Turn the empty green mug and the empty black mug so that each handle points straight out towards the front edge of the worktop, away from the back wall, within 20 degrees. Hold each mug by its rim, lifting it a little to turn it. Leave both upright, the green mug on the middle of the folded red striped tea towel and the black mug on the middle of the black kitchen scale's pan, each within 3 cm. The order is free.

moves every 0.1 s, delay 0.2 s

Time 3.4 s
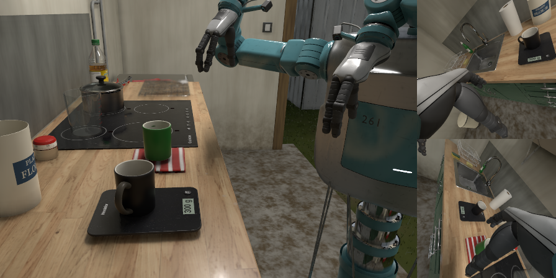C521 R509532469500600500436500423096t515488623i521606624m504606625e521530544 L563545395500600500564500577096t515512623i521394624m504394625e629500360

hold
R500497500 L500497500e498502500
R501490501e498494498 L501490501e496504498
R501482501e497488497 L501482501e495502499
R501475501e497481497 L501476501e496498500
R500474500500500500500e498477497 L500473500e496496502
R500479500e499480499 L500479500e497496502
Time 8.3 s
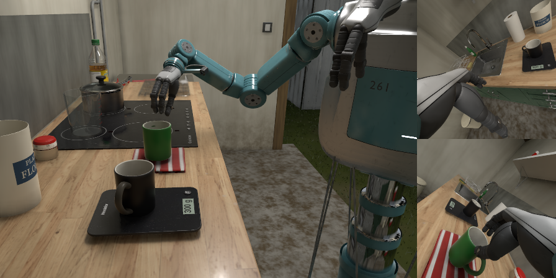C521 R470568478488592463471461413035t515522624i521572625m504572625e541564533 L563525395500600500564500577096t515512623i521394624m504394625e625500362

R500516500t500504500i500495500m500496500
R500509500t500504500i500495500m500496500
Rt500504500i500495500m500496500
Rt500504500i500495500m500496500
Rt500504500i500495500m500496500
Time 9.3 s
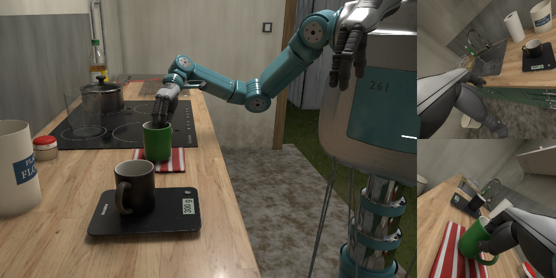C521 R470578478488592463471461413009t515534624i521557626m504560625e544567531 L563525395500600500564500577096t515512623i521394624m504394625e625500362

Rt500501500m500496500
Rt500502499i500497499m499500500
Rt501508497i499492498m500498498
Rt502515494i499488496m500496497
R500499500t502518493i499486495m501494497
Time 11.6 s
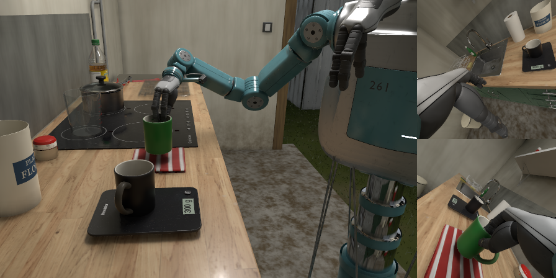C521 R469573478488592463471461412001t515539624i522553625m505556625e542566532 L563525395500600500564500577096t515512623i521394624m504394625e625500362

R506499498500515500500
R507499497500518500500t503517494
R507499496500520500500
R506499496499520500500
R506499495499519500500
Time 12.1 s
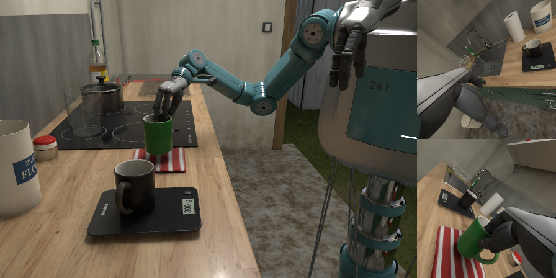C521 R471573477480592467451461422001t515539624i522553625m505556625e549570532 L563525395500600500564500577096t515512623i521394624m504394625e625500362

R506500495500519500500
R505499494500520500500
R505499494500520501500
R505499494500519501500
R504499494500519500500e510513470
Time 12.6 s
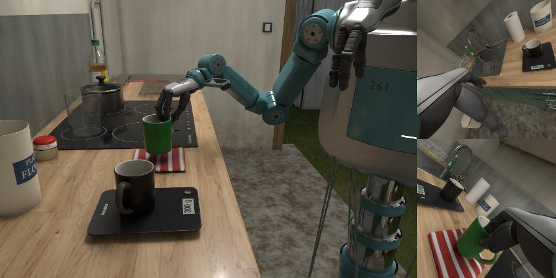C521 R474573475470592476426461445001t515539624i522553625m505556625e559577527 L563525395500600500564500577096t515512623i521394624m504394625e625500362

R503499493500520500500e509512466
R503499492500520500500e507509468
R503499493500520500500e503505479
R502499493500520501500e500503483
R501499493500520501500e496501487
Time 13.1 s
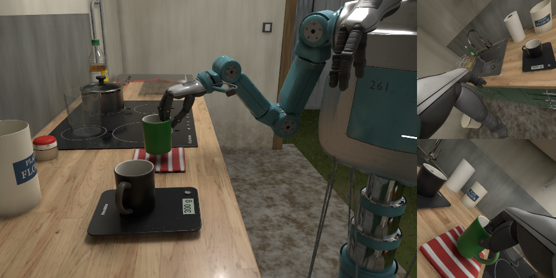C521 R475573472463592488411461474001t515539624i522553625m505556625e564583512 L563525395500600500564500577096t515512623i521394624m504394625e625500362

R501499493500520500500e493500484
R500499493500520500500e489499486
R500499493500519500500e489498482
R499498493500519501500e488498479
R499499493500520500500t504518493e485496481
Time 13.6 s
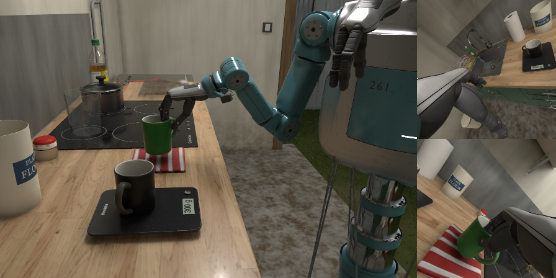C521 R476573468462592502408461508001t515539624i522553625m505556625e561583503 L563525395500600500564500577096t515512623i521394624m504394625e625500362

R498499493501520500500e484494479
R497498493501520500500
R497499493500520501500
R497499493500519501500
R497499494500519500500
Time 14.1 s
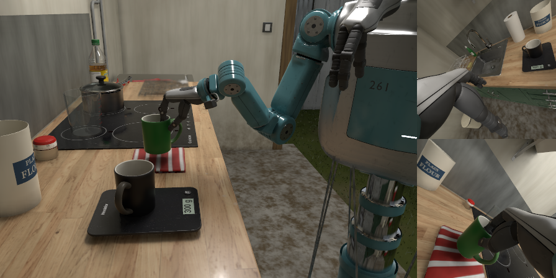C521 R475573465465592516417462540001t515539624i522553625m505556625e554581492 L563525395500600500564500577096t515512623i521394624m504394625e625500362

R496500494500519500500
R496505494501517500500
R497511495501514500500
R498513498500508500500
R499511500
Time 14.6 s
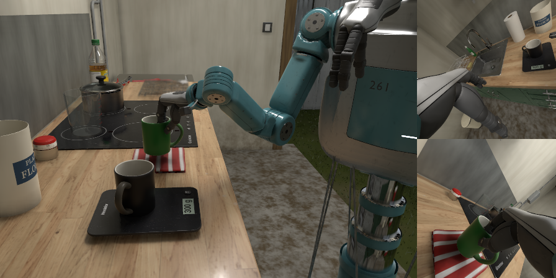C521 R473574463472592527435461565001t515539624i522553625m505556625e550577477 L563525395500600500564500577096t515512623i521394624m504394625e625500362

R500506500
hold
hold
hold
Rt502509497i499494498m500497498
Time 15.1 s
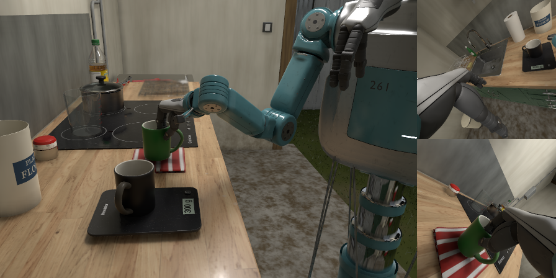C521 R473578462473592528438461568001t515539624i522553625m505556625e550576475 L563525395500600500564500577096t515512623i521394624m504394625e625500362

R500501500500501500500t500499500i500499500m500500501
Ri500501500m500501500
R500501500t500498500i500501500m500502500
Rt500498500i500502500m500502500
Rt500497500i500502500m500503500
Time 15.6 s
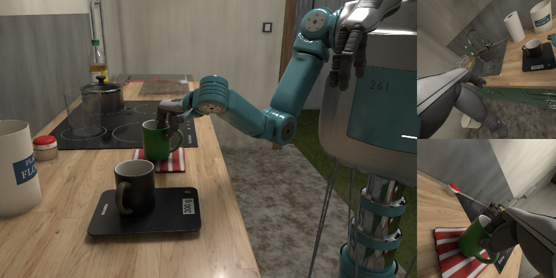C521 R473578462473592528438461569003t515538624i522555626m505557625e550576475 L563525395500600500564500577096t515512623i521394624m504394625e625500362

Rt500492500i500510499m500509500
Rt500487500i500513498m500511499
Rt500485500i499519498m500517499
R500499500t500489500i499512500m500510500
R500493500i500505501m500504501
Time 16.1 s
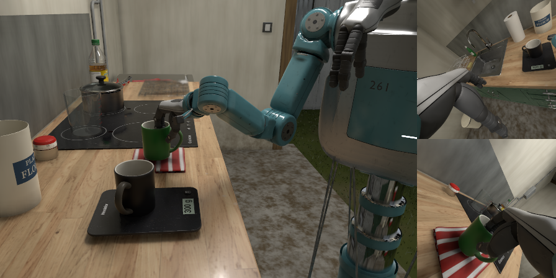C521 R473578462474592528438461569025t515527624i522567625m505568625e550576475 L563525395500600500564500577096t515512623i521394624m504394625e625500362

R500486500
R500477500
R500471498501499500500
R500472488501494500500
R501478476500490500500
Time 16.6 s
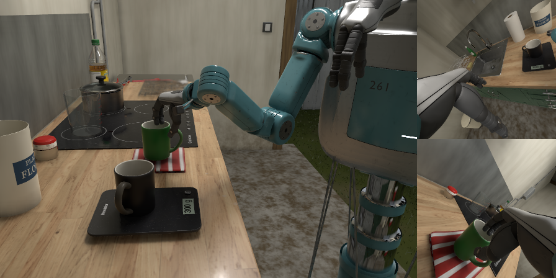C521 R473571462473592528438461569041t515519624i521576625m505575626e548575474 L563525395500600500564500577096t515512623i521394624m504394625e625500362

R502484464500489500500
R503488456500490500500
R503491452500490500500
R503494451500491500500
R502497451500491500500
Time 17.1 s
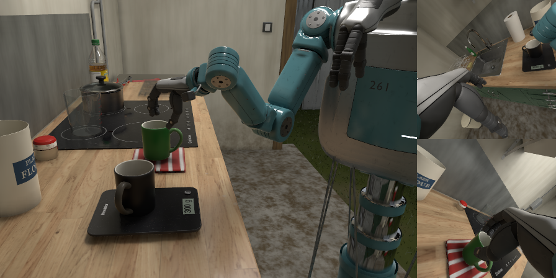C521 R473561445469592524428461557041t515519624i521576625m505575626e546570465 L563525395500600500564500577096t515512623i521394624m504394625e625500362

R502498451500492500500
R503499451500491500500e498484481
R503501451500491500500e495483484
R502504452499491500500e493482486
R502505453499491500500e494482487
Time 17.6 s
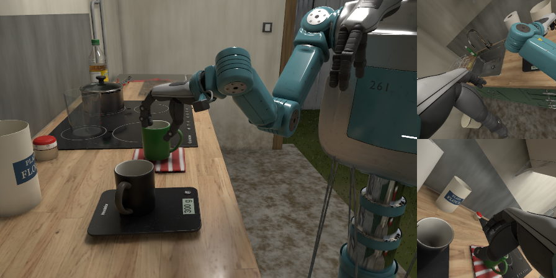C521 R474560419466592520420461544041t515518624i521576625m505575626e546562453 L563525395500600500564500577096t515512623i521394624m504394625e625500362

R502506461500491500500e494485490
R502507471500492500500e495490495
R501505485499495499500
R500502496
hold
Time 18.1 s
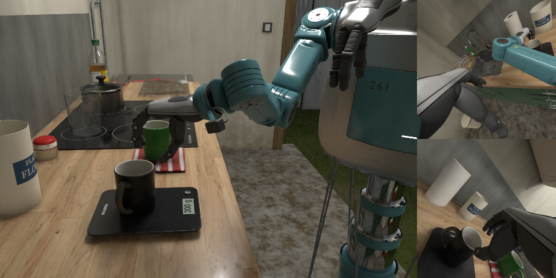C521 R475563399463592515414460532041t515518624i521576625m505575626e543553447 L563525395500600500564500577096t515512623i521394624m504394625e625500362

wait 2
R500500500
R499502500t500503500i500497500m500497500
R497511499500500501500t500505500i500495500m500495500
R495522499i500495500m500495500
R496528499t500504500i500495500m499495500
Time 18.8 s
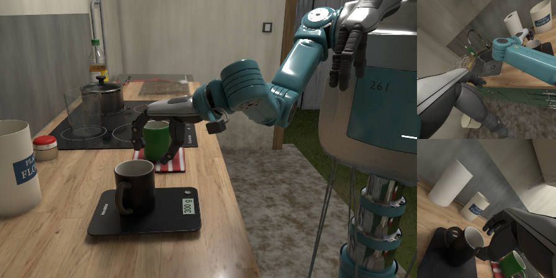C521 R475563398464592514413461532040t515519624i521575625m505575626e543553447 L563525395500600500564500577096t515512623i521394624m504394625e625500362

R498527500t500504500i500495500m499495500
R500522500i500495500m500494500
R501516500t500504500i500495500m500494500
R500509500t500504500i500495500m500494500
R500503500t500504500i500495500m500494500
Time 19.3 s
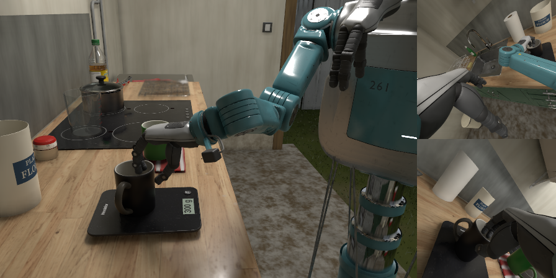C521 R473576398463592514414461532025t515526624i521567625m504566626e545556448 L563525395500600500564500577096t515512623i521394624m504394625e625500362

Rt500504500i500495500m500494500
Rt500504500i500495500m500494500
Rt500504500i500495500m500494500
Rt500504500i500495500m500494500
Rt500505500i500494500
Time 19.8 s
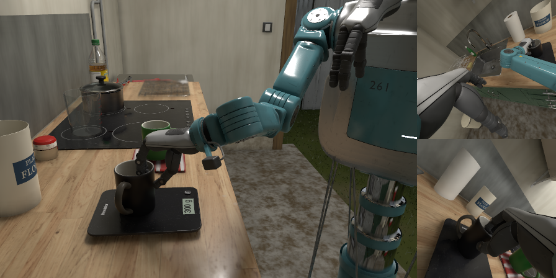C521 R473578398463592514414461532011t515531624i521559626m504557626e545556449 L563525395500600500564500577096t515512623i521394624m504394625e625500362

Rt500505500i500494500m500499499
Rt500504499i499497499m500496498
Rt501510496i499494496m501494497
Rt501514495i499492495
Ri500495496
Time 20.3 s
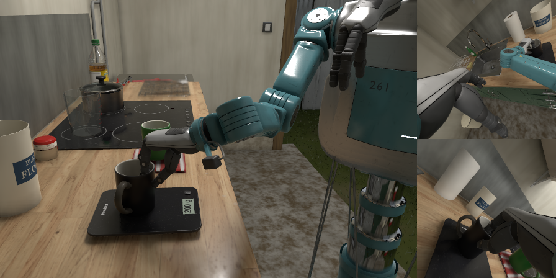C521 R473578398463592514414461532004t515534625i522554627m504553626e545556449 L563525395500600500564500577096t515512623i521394624m504394625e625500362

Rt501514496i499492498m500493498
Ri499492497
R500496500
R500492500
R500486500
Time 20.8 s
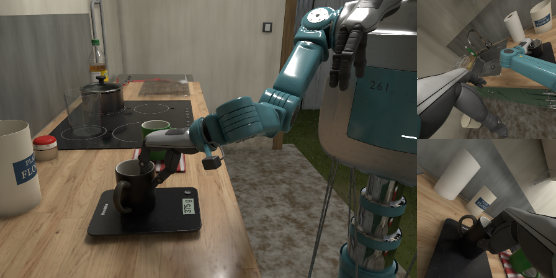C521 R473578398463592514414461532000t516536624i521552625m504551626e545556449 L563525395500600500564500577096t515512623i521394624m504394625e625500362

R500484500
R500488500t501516495i500491497m500493496
Rt501518494i500490497
Rt501519493i499489496m501492496
hold
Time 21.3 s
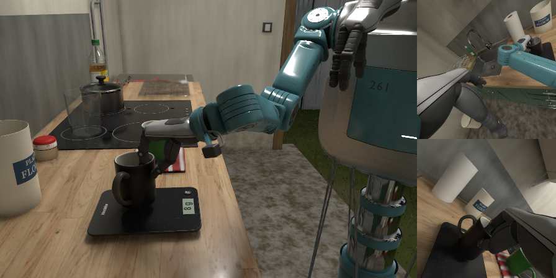C521 R473573398463592514414461532000t516536624i521552625m504551627e544555448 L563525395500600500564500577096t515512623i521394624m504394625e625500362

hold
R501499501500495501500
R502499503500490501500
R502499506500485501500
R501498507500482501500e491520531
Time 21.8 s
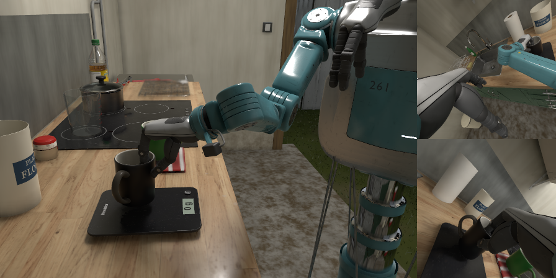C521 R473572398463592513413461530000t516536625i520551625m504550626e544556449 L563525395500600500564500577096t515512623i521394624m504394625e625500362

R501499508500480500500e482516538
R501500508500480500500e482512538
R501500508500480500500
R500499507500481500500
R499499507500481500500
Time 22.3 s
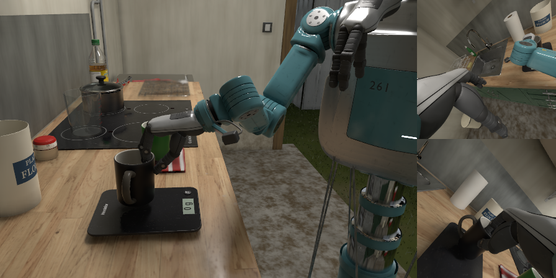C521 R474572401460592500408460501000t516536625i520551625m504550626e539565465 L563525395500600500564500577096t515512623i521394624m504394625e625500362

R498499508500480500500
R498499508500480500500
R498499507500481501500
R497499507500481501500
R496499507500480500500
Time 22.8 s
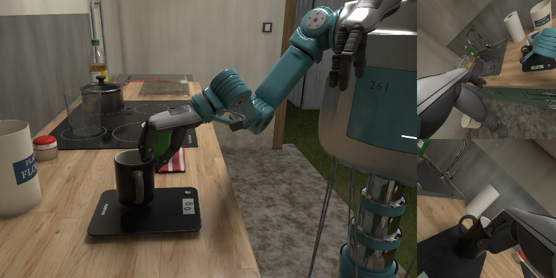C521 R474572405463592487414461468000t516536625i520551625m504550626e535569482 L563525395500600500564500577096t515512623i521394624m504394625e625500362

R495499507500480500500
R495499506499481500500
R496499505499481500500
R496499505500480500500
R494499505500480500500
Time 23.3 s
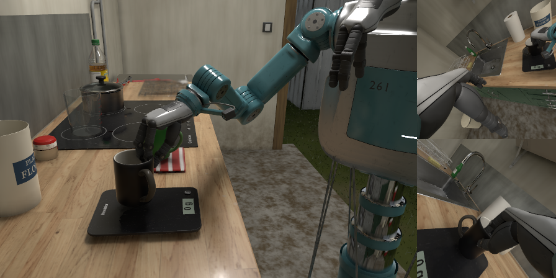C521 R472573407470592475431460439000t516536625i520551625m504550626e529566497 L563525395500600500564500577096t515512623i521394624m504394625e625500362

R494499505500480500500
R494499504500480499500
R494499504500480499500
R493498503499481500500
R494499502499481500500
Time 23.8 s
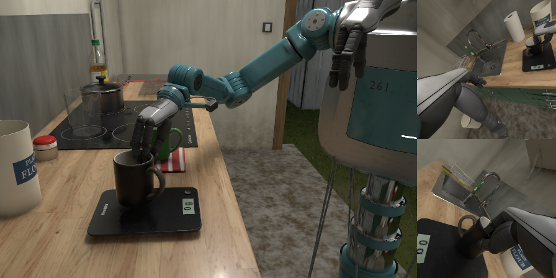C521 R469573410481592466457461418000t516536625i520551625m504550626e521556507 L563525395500600500564500577096t515512623i521394624m504394625e625500362

R493499502500480500500
R493499501500480500500
R493498500499480500500
R494499500499480500500
R495505500500482500500
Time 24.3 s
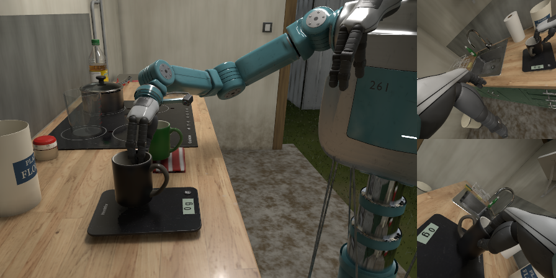C521 R466573411494592462488462408000t516536625i520551625m504550626e516549503 L563525395500600500564500577096t515512623i521394624m504394625e625500362

R496511499500486500500
R497513499500492500500
R499511500500497501500
R500507501
Rt501520492i500491496m500492495
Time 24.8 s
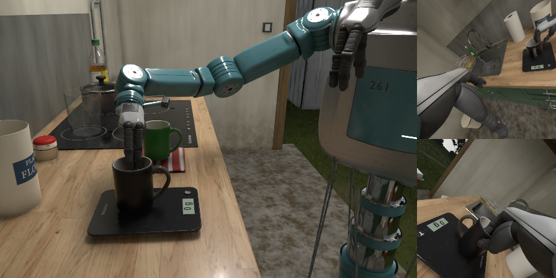C521 R463576410505592461513461409000t515536625i520551625m504550626e513544489 L563525395500600500564500577096t515512623i521394624m504394625e625500362

hold
hold
R500502500t500510497i499495498m501496498
Rt500499500i499500500m501500500
hold
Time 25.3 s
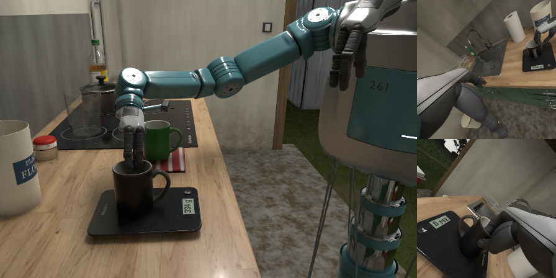C521 R463578411505592461514461409000t516537624i521552625m503551626e513544489 L563525395500600500564500577096t515512623i521394624m504394625e625500362

R500501500500500499500t500498500i500501500m500501500
Rt500498500i500502500m500502500
R500501500t500497500i500502500m500503500
Rt500492500i500512500m500511499
Rt500488500i500516499m500515499
